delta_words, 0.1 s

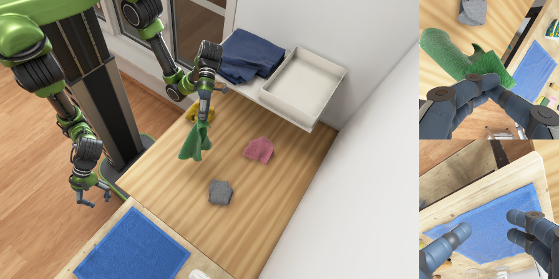R -372 1010 326, 24 91 -34, 86 -4 51, 37, tips 0 -27 146, 12 27 146, -12 27 146. L 16 821 598, -6 87 -49, -11 -49 -86, 0, tips 0 4 145, 12 3 144, -12 -7 148. Base. Camera 1241, 4 85 52, 100 -5 0

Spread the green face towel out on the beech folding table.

R right 0 tipaway 0t500500500i500500500m500500500 L right 32 down 19 away 5 tipaway 1 ccw 3t500471481i500517490m500530483 B500500500
